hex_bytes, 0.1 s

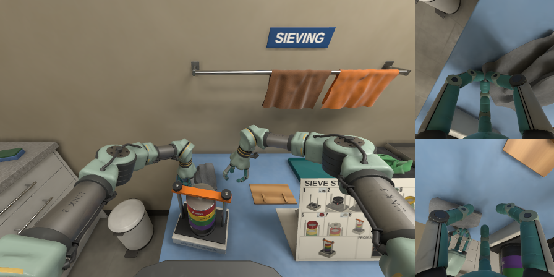R 119 572 477, -21 98 0, -7 -1 -100, 47, tips 0 -31 147, 28 16 147, -27 16 147. L -102 654 494, 0 100 0, 39 0 92, 4, tips 0 10 144, 8 -4 144, -9 -4 143. Base. Head 0 36. Camera 1467, 0 59 81, 100 0 0

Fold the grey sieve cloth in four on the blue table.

8027FC803800800800AAF8008008008008008008008008007FF8007977EA7C67F3FFF800800800800800800800800800800800800800800
